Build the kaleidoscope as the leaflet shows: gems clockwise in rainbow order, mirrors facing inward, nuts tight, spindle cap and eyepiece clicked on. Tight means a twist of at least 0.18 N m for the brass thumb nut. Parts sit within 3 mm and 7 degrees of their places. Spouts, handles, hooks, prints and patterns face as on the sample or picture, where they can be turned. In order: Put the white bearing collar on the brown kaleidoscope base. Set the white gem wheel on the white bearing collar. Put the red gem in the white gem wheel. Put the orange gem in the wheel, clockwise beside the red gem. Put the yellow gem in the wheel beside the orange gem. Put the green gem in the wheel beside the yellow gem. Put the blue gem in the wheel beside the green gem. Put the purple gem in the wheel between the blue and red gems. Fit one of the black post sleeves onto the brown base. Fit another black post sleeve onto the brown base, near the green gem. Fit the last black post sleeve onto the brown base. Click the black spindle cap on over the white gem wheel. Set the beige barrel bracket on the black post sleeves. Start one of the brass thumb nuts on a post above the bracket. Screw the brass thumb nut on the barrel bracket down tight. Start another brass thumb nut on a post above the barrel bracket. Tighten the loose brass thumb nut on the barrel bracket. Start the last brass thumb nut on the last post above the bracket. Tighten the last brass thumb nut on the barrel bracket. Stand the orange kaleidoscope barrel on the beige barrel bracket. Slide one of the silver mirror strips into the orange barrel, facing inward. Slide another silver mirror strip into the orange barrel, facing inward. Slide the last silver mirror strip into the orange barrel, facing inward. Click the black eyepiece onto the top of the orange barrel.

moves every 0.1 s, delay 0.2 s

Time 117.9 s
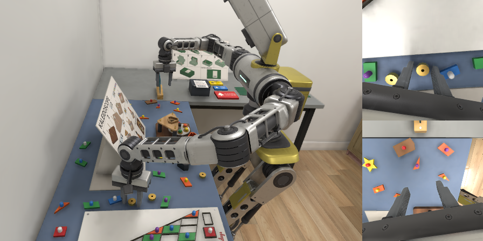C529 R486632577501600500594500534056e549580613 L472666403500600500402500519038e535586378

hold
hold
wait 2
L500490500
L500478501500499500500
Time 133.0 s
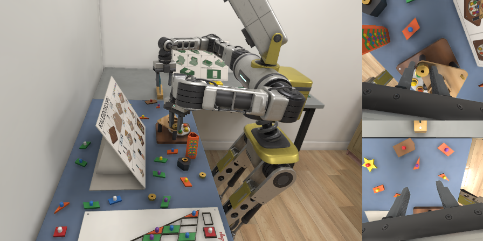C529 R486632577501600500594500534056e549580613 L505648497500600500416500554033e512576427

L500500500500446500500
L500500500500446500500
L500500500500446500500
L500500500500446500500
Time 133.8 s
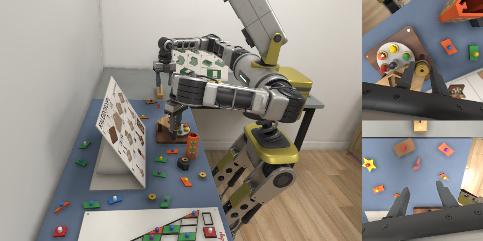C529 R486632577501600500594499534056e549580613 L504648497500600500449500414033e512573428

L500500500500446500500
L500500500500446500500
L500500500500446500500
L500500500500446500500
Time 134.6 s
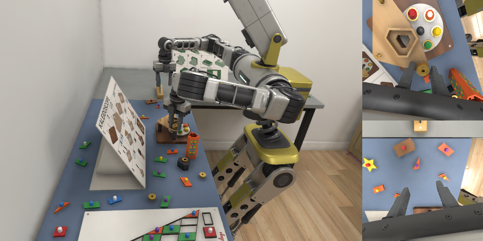C529 R486632577501600500594500534056e549580613 L504648497500600500585500448033e513570429

L499500500500500500482
hold
hold
hold
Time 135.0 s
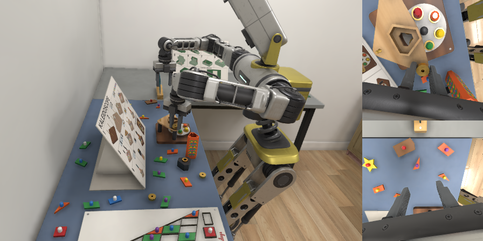C529 R486632577501600500594500534056e549580613 L505648497500600500587500452025e513569429

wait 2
L500500500500523500500
L500500500500545500500
L500500500500553500500
L500500500500554500500
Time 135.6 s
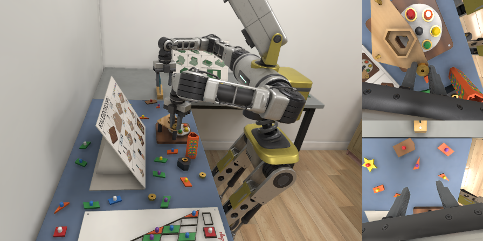C529 R486632577501600500594500534056e549580613 L505648497500600500574500433025e513570429

L500500500500554500500
L500500500500554500500
L500500500500554500500
L500500500500554500500
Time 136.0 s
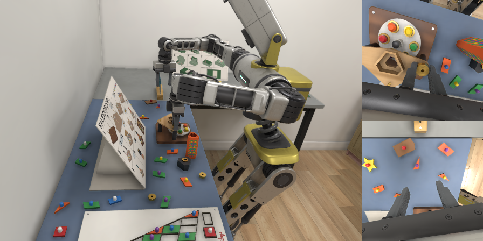C529 R486632577501600500594500534056e549580613 L505648497500600500503500400025e512572428

L500500500500554500500e500499500
L500500500500554500500
L500500499500554501500
L500500499500554501500
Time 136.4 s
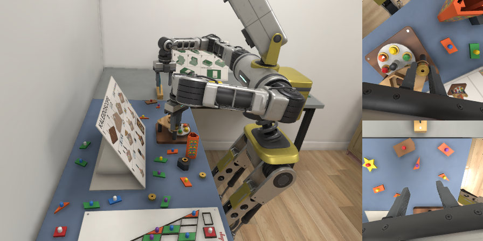C529 R486632577501600500594500534056e549580613 L505648497500600500430500428025e512573428

L500500499500554500500
L499500499500554500500
L499500499500554501500
L499500499500554501500
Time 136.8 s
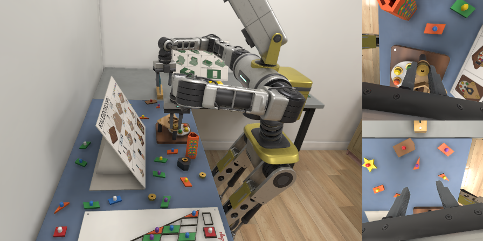C529 R486632577501600500594500534056e549580613 L505648497500600500400500501025e512575428

L499500499500554500500
L499500499500554500500
L499500499501554500500
L499500500501552500500
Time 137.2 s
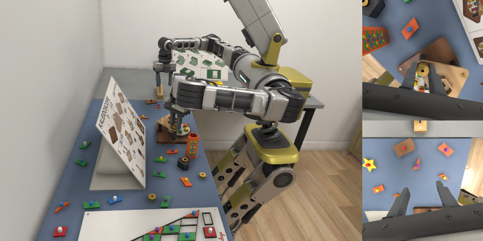C529 R486632577501600500594500534056e549580613 L505648497500600499431501573025e512576428

L499500500501539500500
L499500500501526500500
L499500500501519500500
L499500500501518500500
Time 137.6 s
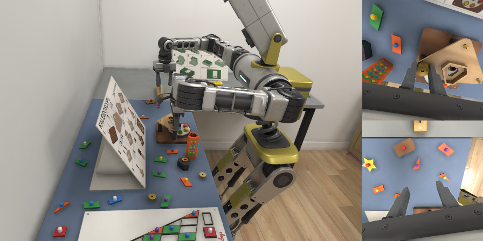C529 R486632577501600500594500534056e549580613 L505648497500600500490500599025e512577427

L499500500501518500500
L499500500501520500500
L499500500501532500500
L499500500501546500500
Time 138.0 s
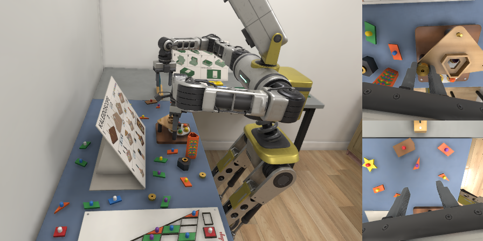C529 R486632577501600500594500534056e549580613 L505648497500600500518500598025e512577427

L499500500500552500500e500499500
L499500500500550500500
L499500500501532500500
hold
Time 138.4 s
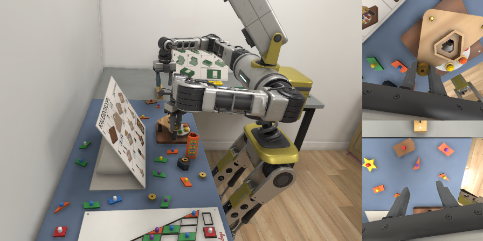C529 R486632577501600500594500534056e549580613 L505648497500600500575500566025e512577427

hold
hold
L499500500500500500510
L499500500500500500508
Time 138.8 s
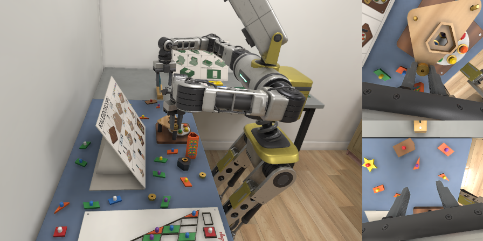C529 R486632577501600500594500534056e549580613 L505648497500600500586500551025e512577427

hold
hold
L501500500501487500500
L500500500501466500500
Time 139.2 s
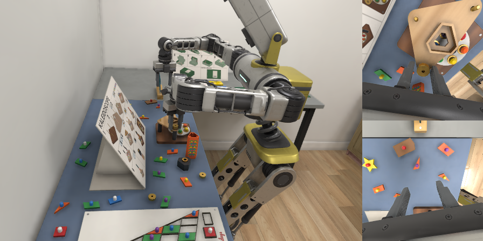C529 R486632577501600500594500534056e549580613 L504648497500600500586500550035e512577427

L500500500500452500500
L500500500500447499500
L500500500500446499500e500497502
L500500500500446500500
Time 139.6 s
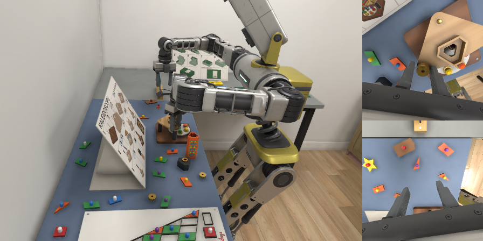C529 R486632577501600500594500534056e549580613 L505648497500600500550500587033e512578427

L500500500500446500500
L500500500500446500500
L500500500500446500500
L500500500500446500500
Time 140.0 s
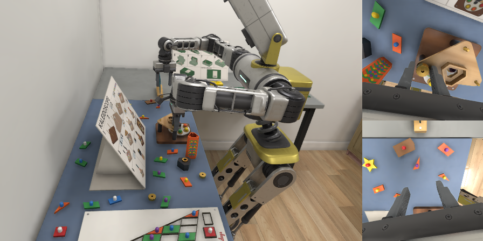C529 R486632577501600500594500534056e549580613 L504648497500600500472500596033e512576427

L500500500500446500500
L500500500500446500500e500496502
L500500501500446500500
L500500500500446500500
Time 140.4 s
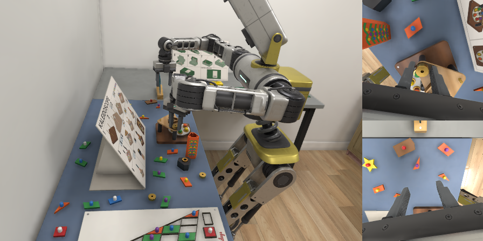C529 R486632577501600500594500534056e549580613 L504648497500600500411500546033e512576427

L500500500500446500500
L500500500500446500500
L501500500500446500500
L500500500500446500500e501493500
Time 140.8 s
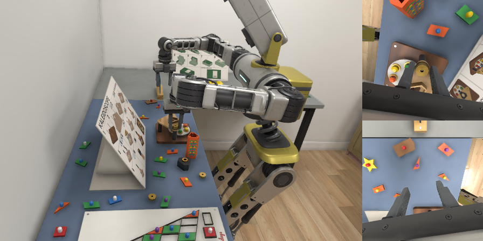C529 R486632577501600500594500534056e549580613 L504648497500600500405500468033e512575428

L500500500500446500500
L500499500500446500500
L500499500500446500500
L500500500500446500500
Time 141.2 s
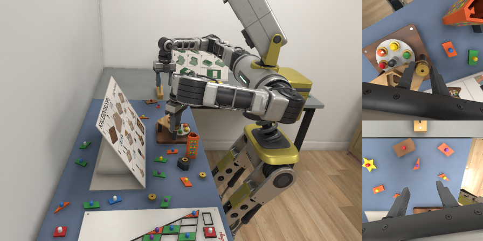C529 R486632577501600500594500534056e549581613 L504648497500600500458500409033e512573428

L500501500500446500500
L500500500500446500500
L500500500500446500500
L500500500500446500500
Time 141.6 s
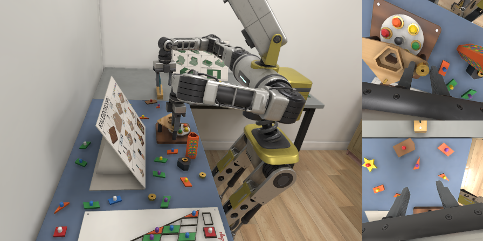C529 R486632577501600500594500534056e549581613 L504648497500600500536500407033e513572429

L500500500500458500500
L500500500500479500500
hold
hold
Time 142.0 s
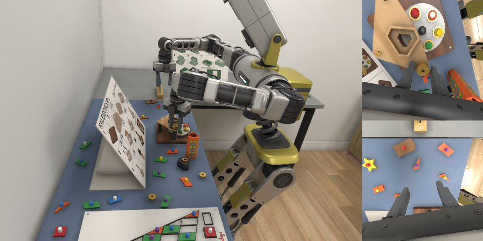C529 R486632577501600500594500534056e549581613 L504648497500600500586500450033e513570429

L500500500500501500482
hold
hold
hold
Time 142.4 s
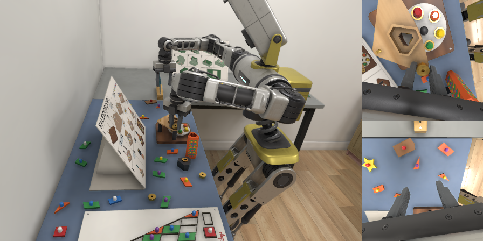C529 R486632577501600500594500534056e549581613 L505648497500600500587500451025e513570429

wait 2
L500500500500516500500
L500500500500533500500
L500500500500540500500
L500500500500540500500
